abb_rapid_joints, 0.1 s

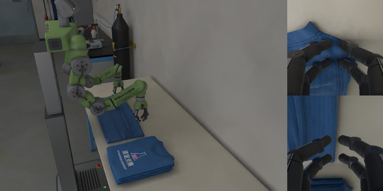R joints 0 -17 44 86 118 151 118, 437 -196 90, 0 0 -100, 100 -1 0, 10, tips 19 -13 147, 18 13 146, -18 14 147, -18 -14 147. L joints 25 -16 45 71 137 124 -68, 422 352 19, 0 -1 -100, 100 0 0, 10, tips 18 13 146, 18 -13 147, -18 -14 147, -18 13 146. Torso joints 758. Base. Camera -18 -1499 982, 31 84 -46, 94 -35 0
T_ROB_R: MoveAbsJ [-0.1,-16.7,44.3,86.3,118.0,150.5,118.4], vmax, fine, tool0;
T_ROB_R: g_MoveTo 10.2;
T_ROB_R: Set_thumb [18.9,-13.0,147.0];
T_ROB_R: Set_index [18.4,13.2,146.3];
T_ROB_R: Set_middle [-18.4,13.7,146.6];
T_ROB_R: Set_ring [-18.4,-13.8,146.5];
T_ROB_L: MoveAbsJ [24.6,-16.0,45.3,70.7,136.9,124.3,-68.3], vmax, fine, tool0;
T_ROB_L: g_MoveTo 10.0;
T_ROB_L: Set_thumb [18.4,13.0,146.4];
T_ROB_L: Set_index [18.4,-13.0,146.5];
T_ROB_L: Set_middle [-18.4,-13.6,146.8];
T_ROB_L: Set_ring [-18.4,13.2,146.4];
Set_torso [758.4];
Set_base [0.0,0.0,0.0];

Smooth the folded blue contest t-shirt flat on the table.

T_ROB_R: MoveAbsJ [0.0,-16.6,43.9,86.2,118.7,149.6,119.0], vmax, fine, tool0;
T_ROB_R: g_MoveTo 10.3;
T_ROB_R: Set_middle [-18.4,13.1,146.8];
T_ROB_L: MoveAbsJ [24.5,-15.7,44.4,70.8,137.3,123.6,-67.8], vmax, fine, tool0;
T_ROB_L: g_MoveTo 9.9;
T_ROB_L: Set_thumb [18.4,12.9,147.1];
T_ROB_L: Set_index [18.4,-13.5,147.2];
T_ROB_L: Set_middle [-18.4,-13.8,146.8];
T_ROB_L: Set_ring [-18.4,13.6,146.6];
Set_torso [765.5];
